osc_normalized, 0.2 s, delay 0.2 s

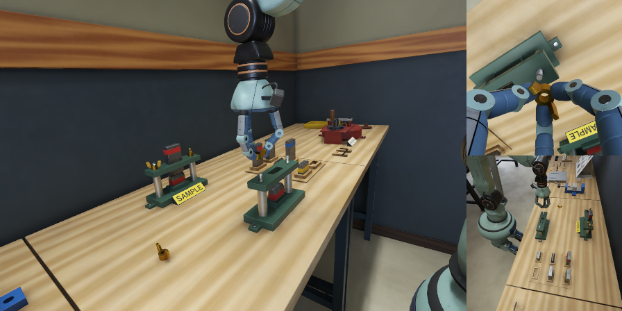R 343 6 1023, 0 1 -100, 87 48 1, 12, tips 0 -15 145, 13 8 145, -10 6 144. Base. Camera 81 411 1160, 60 -75 -28, -79 -61 -9

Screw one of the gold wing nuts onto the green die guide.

[-0.001, 0.001, -0.014, 0.000, 0.000, 0.000, 1.00, 0.000, -0.031, 0.025, 0.037, 0.019, 0.037, -0.038, 0.019, 0.038, 0.000, 0.000, 0.000]
